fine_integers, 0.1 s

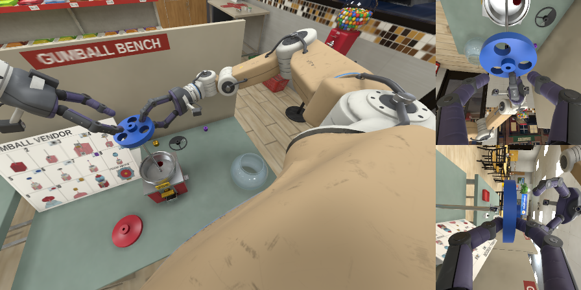R 425 -120 375, 0 100 -8, 1 8 100, 9, tips 0 -13 144, 0 13 146. L 426 -54 426, -8 -57 -82, 99 -12 -1, 53, tips 0 35 146, 0 -35 146. Base. Head -44 53. Camera 71 -55 665, 43 -42 -80, -70 -71 0
42539,-12040,37451,-134,-23000,-21279,943,0,-1279,14441,0,1324,14644,42577,-5430,42583,19950,17791,-6379,5327,0,3506,14626,0,-3481,14645,0,0,0,-7760,9263

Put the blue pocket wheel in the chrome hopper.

42576,-11955,37454,-133,-22989,-21284,0,0,611,13456,0,-1880,12839,42584,-6074,40891,19630,17472,-6754,4418,0,3006,14626,0,-2981,14645,-2,-4,-1,-7752,9263
